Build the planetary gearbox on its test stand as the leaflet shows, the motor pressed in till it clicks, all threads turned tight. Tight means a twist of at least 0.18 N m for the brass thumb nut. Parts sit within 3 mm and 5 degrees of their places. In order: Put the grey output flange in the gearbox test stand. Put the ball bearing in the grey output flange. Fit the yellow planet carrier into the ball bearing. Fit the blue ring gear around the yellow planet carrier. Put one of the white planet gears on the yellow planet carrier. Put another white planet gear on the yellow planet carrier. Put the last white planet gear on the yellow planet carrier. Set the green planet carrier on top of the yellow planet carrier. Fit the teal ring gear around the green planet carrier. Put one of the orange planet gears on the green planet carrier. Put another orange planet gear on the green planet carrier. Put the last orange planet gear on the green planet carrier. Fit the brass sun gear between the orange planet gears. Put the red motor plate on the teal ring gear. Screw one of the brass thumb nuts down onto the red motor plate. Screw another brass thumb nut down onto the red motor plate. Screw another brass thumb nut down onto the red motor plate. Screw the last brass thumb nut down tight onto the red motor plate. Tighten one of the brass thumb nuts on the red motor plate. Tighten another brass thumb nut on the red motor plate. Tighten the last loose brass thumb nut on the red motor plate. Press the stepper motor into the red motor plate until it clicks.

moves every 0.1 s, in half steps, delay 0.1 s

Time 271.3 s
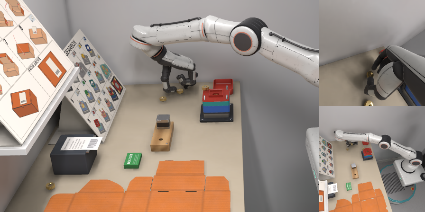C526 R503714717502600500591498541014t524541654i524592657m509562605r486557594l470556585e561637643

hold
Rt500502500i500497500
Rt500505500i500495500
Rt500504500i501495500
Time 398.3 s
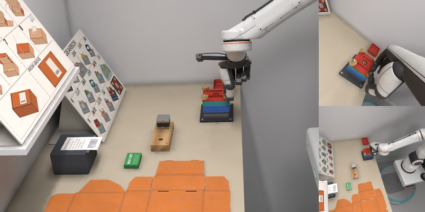C526 R543695659500600505513495599007t524545654i525584656m509562600r486557589l470556581e633579598

R498504497498612497500t502505499i501497499m500500497r500501497l500501497
R496504498498614497500t502506498i501496498m500500497r500501497
R497504500499614498500t502507498i501495498m500501497r500501497l500501498
R497504500497614500500i501494498m500501497l500501498
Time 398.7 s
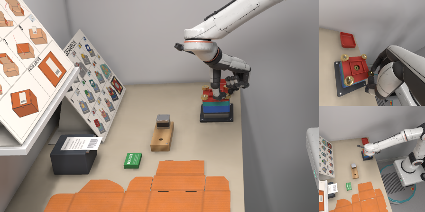C526 R543695658503600503582496556006t523546655i526584656m509562596r486558586l470557578e607583606

R496504501497614500500t502508497i501493497m500501497r499501497l500501498
R497504502497614500500
R497504502497612500500t502509497i501492497m500500497r500501497l501500498
R498504504496614501500
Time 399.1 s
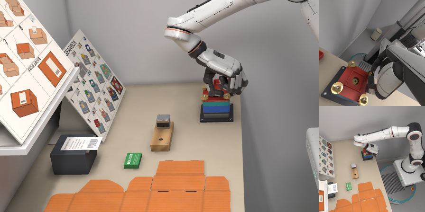C526 R542695657504600500597496475007t524546655i525585656m509563593r486559583l469558576e592590617

R500504503497616502500t502509496i501491496m500501497r500502498l500501498
R501504504498612504500t502508497i501492497
R502502503498576504500t501503499i501497499m500500501r499500500l500500499
R502500503498530504500t500499500i500501500r500499501l501499501
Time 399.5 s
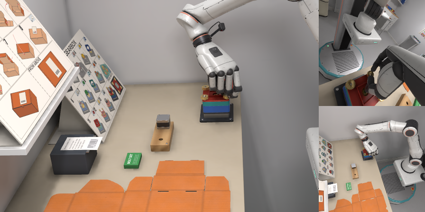C526 R541695658503600496547495412007t524546655i525585656m509564590r486561581l469559573e594593628

R503500500500506503500
Rt500498500i499502500
Rt500497500i499503500
Rt500496500i499504500
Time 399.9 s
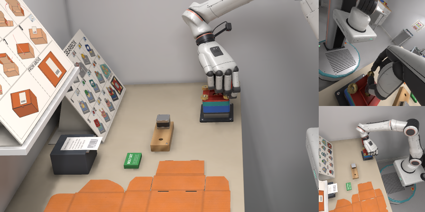C526 R542695658502600496542496409009t523544655i525586656m509563592r486560582l469558574e596592628

Rt501498500i500505500m500499506r500499503l500499502
Ri500503500m500499508r500500505
Rm500500509r500499505l501498508
Rm500500507
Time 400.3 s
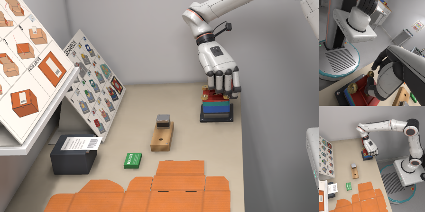C526 R542695658501600496542496409014t524542654i525591656m509562598r486559585l469557576e596592628

Rm500499505r500500503
Rm499500503r500500503l500500503
Rm499500502
R502498499m500500501r500500503
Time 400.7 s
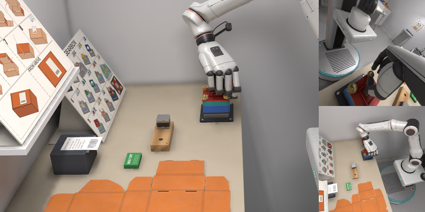C526 R542695658501600496542496409013t524542654i525591656m509562604r486559590l469556584e596592628

R503498498500482500500
R503494498500438500500r500499502
R502494496500400500500r500499502
R502496496502388499500
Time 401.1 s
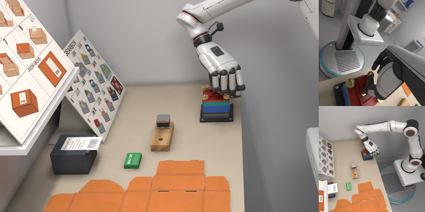C526 R542694658501600496567496426013t524542654i525591656m509562605r486558592l469556584e594593627

R503500498503386498500
R504498499503386498500
R504498499502386496500
R504498502503386498500
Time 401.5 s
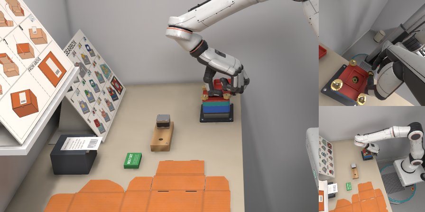C526 R543695658503600499600497503013t524542654i525591656m509562605r486557593l469556584e593590616

R504498502502386499500
R504496502502384499500
R503496500503388500500
R503500500503392500500
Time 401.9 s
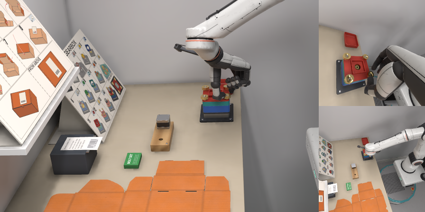C526 R543695659503600502562496578013t524542654i525591656m509562605r486557593l469556584e609582605

R503502500503396500500t500503500i500497500
R501502502501402502500t500505500i500495500
R501500502501408504500
R503500500501432504500t500498500i500495500
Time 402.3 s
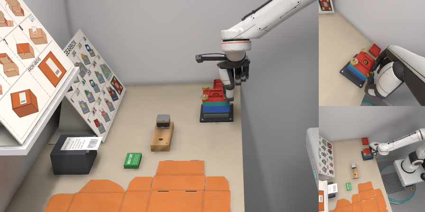C526 R543695659501600503491497600009t525545655i525588657m509562605r486557593l469556584e632579598

R503500500502468503500t500499499i500499499
R500500500501512502500t500501499i500498499m500500498r500500498l501500498
R502500499501556502500m500500496r500500496l501500497
R500500497500582500500t500504499i500497499m500500496r500500496l501500496
